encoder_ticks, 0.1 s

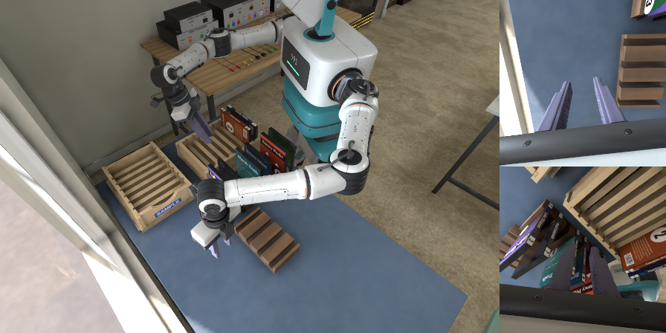R joints 91 -4 -80 44 -73 103 78, 480 52 989, -36 17 -92, -44 -90 1, 25. L joints 99 55 -104 69 -83 86 -46, 538 440 928, 0 0 -100, -85 -52 0, 38. Torso joints 356. Base. Camera 565 794 1693, -20 -61 -77, -95 32 -1
3086,2002,1133,2550,1218,3224,2940,25,3173,2678,869,2829,1103,3026,1523,38,356,0,0,2048

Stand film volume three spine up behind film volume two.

3080,1969,1148,2455,1236,3210,2974,25,3173,2677,870,2828,1103,3026,1522,38,356,0,0,2048
